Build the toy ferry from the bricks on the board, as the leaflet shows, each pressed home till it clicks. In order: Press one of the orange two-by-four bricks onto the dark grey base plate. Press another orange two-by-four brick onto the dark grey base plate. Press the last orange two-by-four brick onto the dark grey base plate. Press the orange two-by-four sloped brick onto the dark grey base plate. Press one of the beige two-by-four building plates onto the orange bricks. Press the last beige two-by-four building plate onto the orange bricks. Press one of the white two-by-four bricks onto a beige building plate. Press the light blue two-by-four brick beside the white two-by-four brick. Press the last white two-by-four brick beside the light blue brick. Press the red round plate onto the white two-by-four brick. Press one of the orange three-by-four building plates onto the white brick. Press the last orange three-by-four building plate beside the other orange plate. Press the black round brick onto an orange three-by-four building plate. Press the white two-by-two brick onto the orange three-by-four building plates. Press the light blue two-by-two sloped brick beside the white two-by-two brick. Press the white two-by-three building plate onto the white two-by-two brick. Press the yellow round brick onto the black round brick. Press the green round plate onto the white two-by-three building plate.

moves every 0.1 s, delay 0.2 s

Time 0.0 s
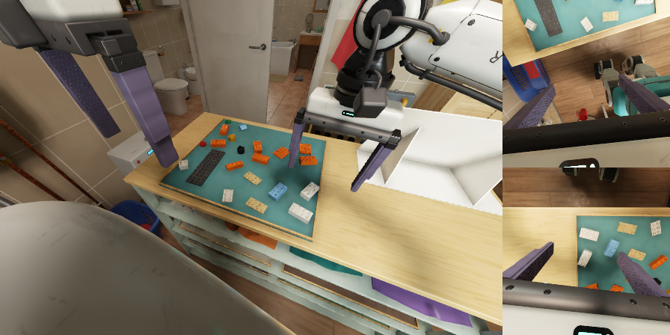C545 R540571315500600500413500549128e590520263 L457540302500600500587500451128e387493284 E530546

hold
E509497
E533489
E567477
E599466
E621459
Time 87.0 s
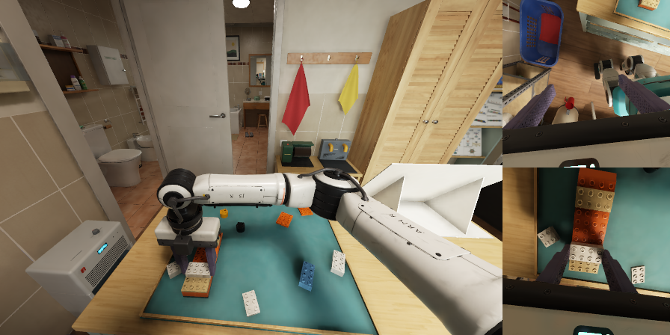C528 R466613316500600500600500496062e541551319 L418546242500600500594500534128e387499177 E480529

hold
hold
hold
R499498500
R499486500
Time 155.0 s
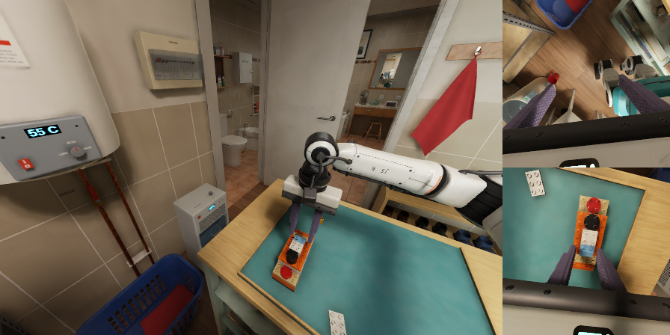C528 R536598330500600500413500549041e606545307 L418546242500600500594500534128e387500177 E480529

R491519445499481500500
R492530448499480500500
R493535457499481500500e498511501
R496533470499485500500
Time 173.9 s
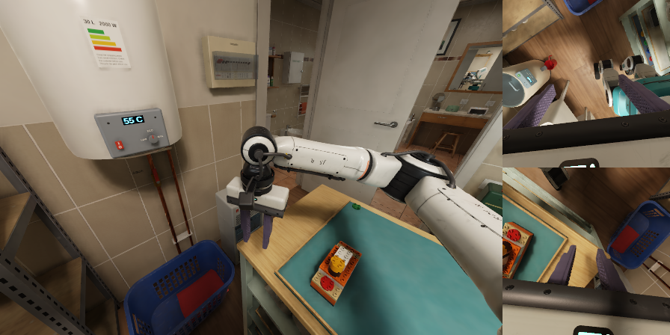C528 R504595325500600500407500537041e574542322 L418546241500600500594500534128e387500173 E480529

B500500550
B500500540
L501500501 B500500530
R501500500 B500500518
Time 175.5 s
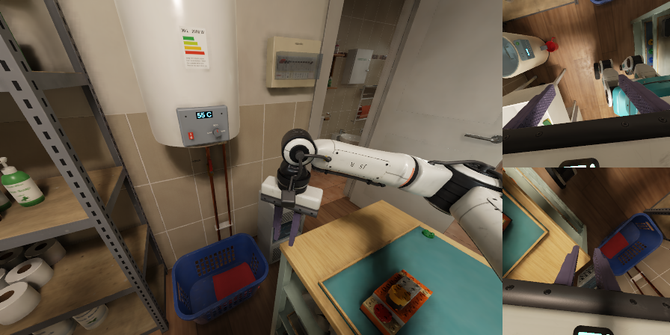C528 R529598329499600500412499547029e604544308 L418546242500600500594500534128e387500177 E480529

R561504511500507499500
R561505511500507499500
R562505511500507499500
R562505511500507499500
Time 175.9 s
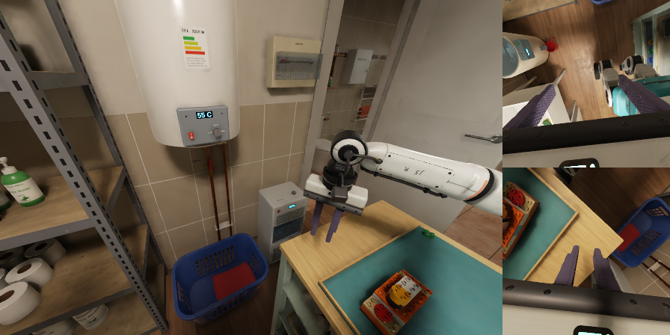C528 R556600334499600500417499556029e621544292 L418546242500600500594500534128e387500177 E480529

R561505510500507499500
R561506510500507499500
R561506511500508500500
R561506511500508500500
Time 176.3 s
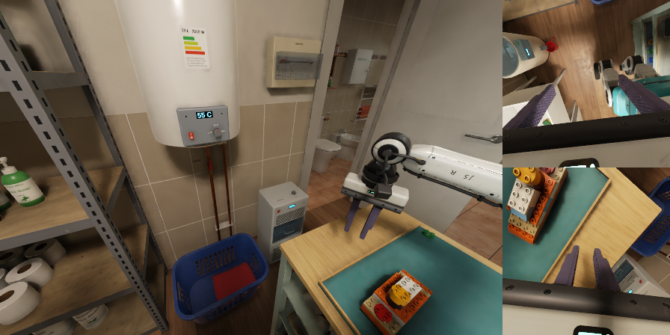C528 R584602339500600500424500565029e629542278 L418546242500600500594500534128e387500177 E480529

R561506511500507499500
R561507511501507499500
R561508511501507499500
R561509511500507499500
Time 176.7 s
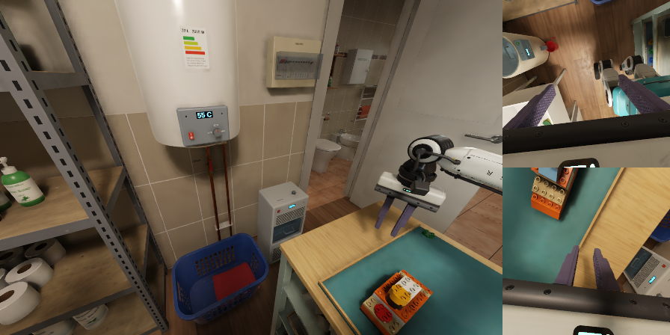C528 R610605344499600499432500573029e632541272 L418546242500600500594500534128e387500177 E480529

R560511511500507499500
R560513511501507499500
R558514511501507499500
R548515510500506498500
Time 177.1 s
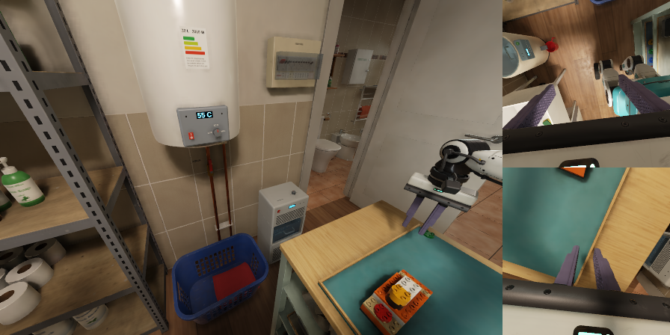C528 R638609349499600499440500580029e631542275 L418546242500600500594500534128e387500177 E480529

R536514508500504498500
R519508505e493501513
R506502503501501499500
hold
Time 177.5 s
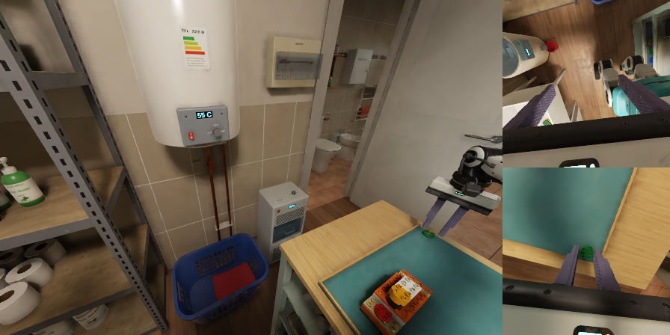C528 R657615352499600499446500584029e626545284 L418546242500600500594500534128e386499177 E480529

R499501501
R499501501
R496502503
R494503506
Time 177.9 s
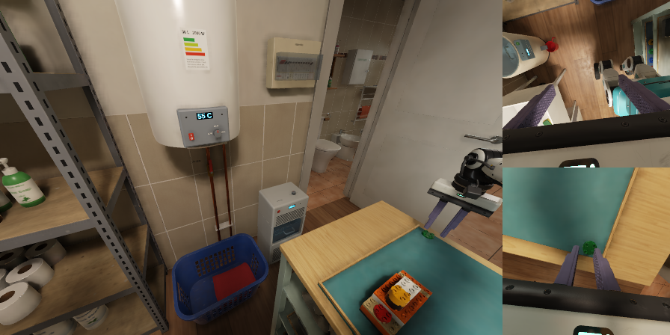C528 R657616353500600500447500585029e626545284 L418547242500600500594500534128e386500177 E480529

R495508505
R498512502
R500511500
R500508500
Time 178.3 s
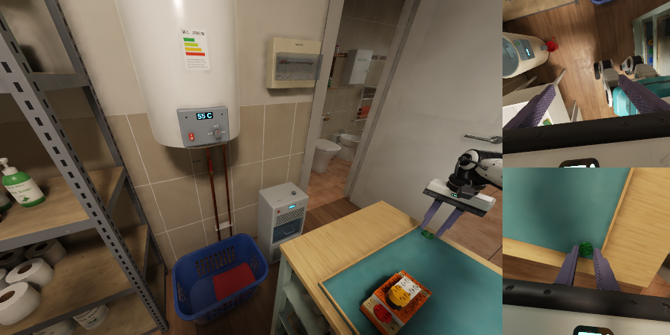C528 R656619354500600500447500585029e625546286 L418547242500600500594500534128e386500177 E480529

R500504500
hold
hold
R500501500499500500482
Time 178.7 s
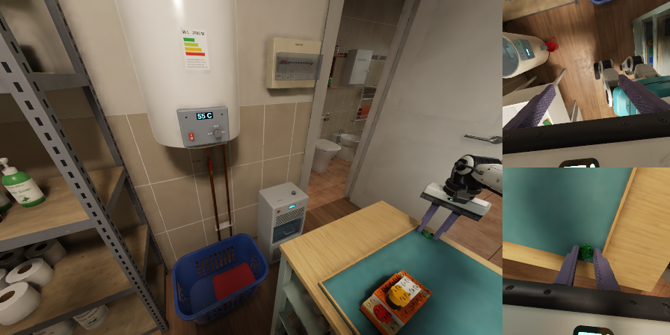C528 R656621354500600500447500585029e625547286 L418547242500600500594500534128e386500177 E480529

hold
hold
hold
hold
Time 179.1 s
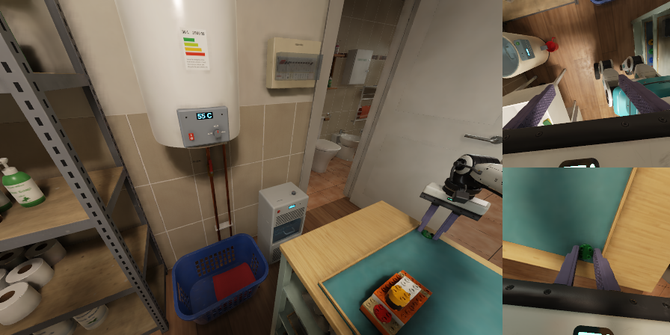C528 R656621354500600499447501585029e624547287 L418547242500600500594500534128e386500177 E480529

hold
R500500500
R500493500
R498485499
R487478490
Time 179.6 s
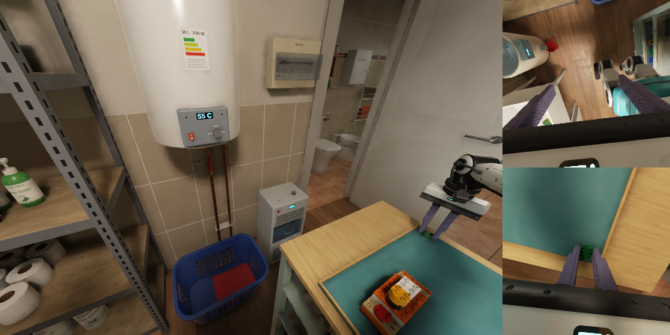C528 R655620354500600499447500585025e624546286 L418546242500600500594500534128e386500177 E480529

R475474481500501500500
R465474472e520489457
R458476467500502501500e517492457
R454480464e513494460
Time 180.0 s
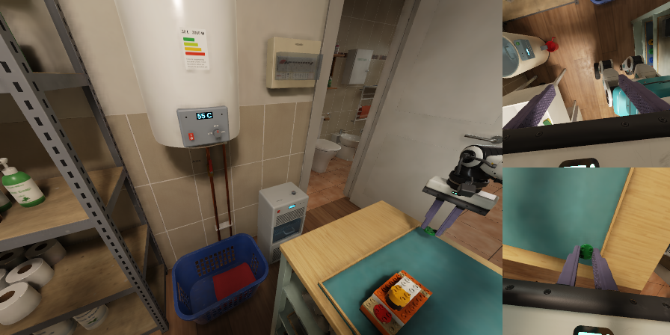C528 R646609347501600500448500585025e632541273 L418546242500600500594500534128e387499177 E480529

R452483463499502502500e509497466
R451486463e506498469
R451488463499502502500
R451490462499502501500
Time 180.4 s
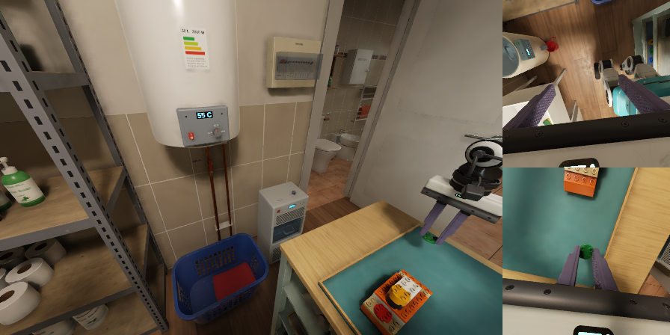C528 R625601331501600501450500586025e636539256 L418546242500600500594500534128e387500177 E480529

R451492462499502501500
R451495462
R451498463498502501500
R458501468e501502494
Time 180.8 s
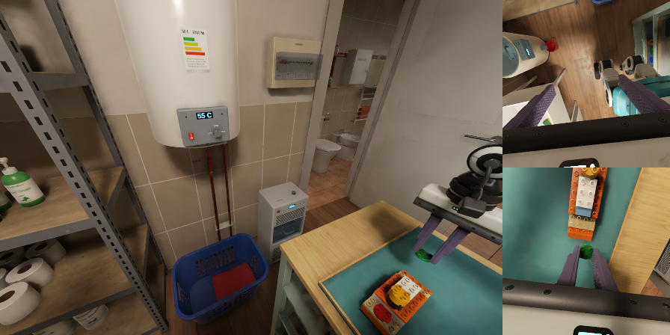C528 R604598314501600501452500588025e637538247 L418546242500600500594500534128e386500177 E480529

R468504475499501501500e500503497
R481504486
R493501495
hold
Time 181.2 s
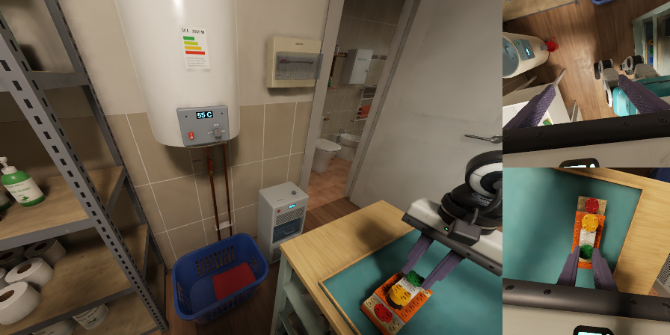C528 R591598304501600500454500589025e637538245 L418546242500600500594500534128e387499177 E480529

hold
R500503501
R499505501
R500504500
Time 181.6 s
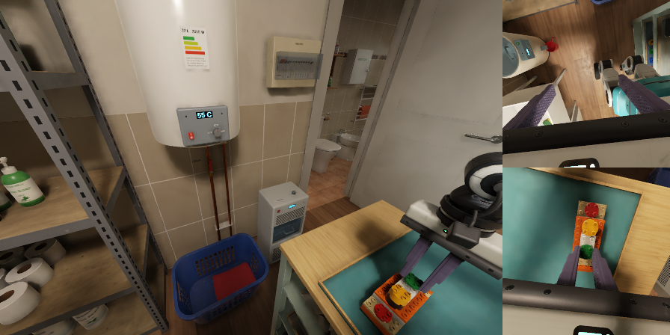C528 R590599303500600500454500589025e637538245 L418546242500600500594500534128e387499177 E480529

R500503500
R500505500
R500506500
R500506499
